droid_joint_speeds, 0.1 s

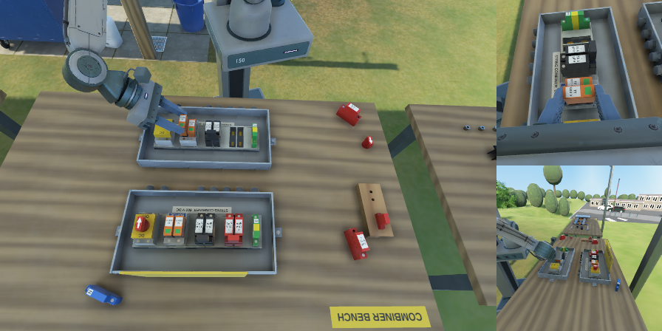R joints 89 61 58 88 -7 72 70, 444 -320 87, 22 68 -70, 95 -31 0, 43. Torso joints 504. Base. Camera 862 -293 606, -42 18 -89, 31 95 5

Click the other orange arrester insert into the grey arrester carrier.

[0.01, 0.02, -0.02, 0.03, -0.01, -0.04, -0.02, 0.70, 0.000, 0.000, 0.000, 0.00]
